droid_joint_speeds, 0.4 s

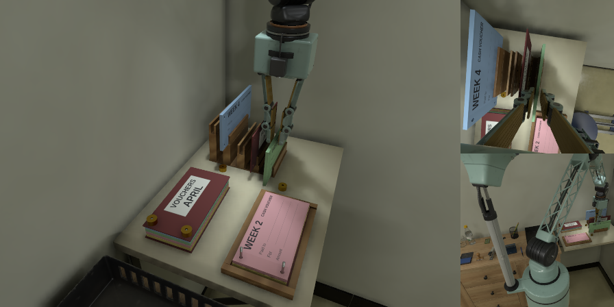R joints 47 44 99 0 37 42, 576 -593 121, 0 0 -100, -100 -1 0, 18. Torso joints 143. Camera 423 61 510, 33 -76 -57, -92 -40 1

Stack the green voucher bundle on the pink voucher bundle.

[0.00, 0.00, 0.00, 0.02, 0.00, 0.00, 1.00, 0.000]
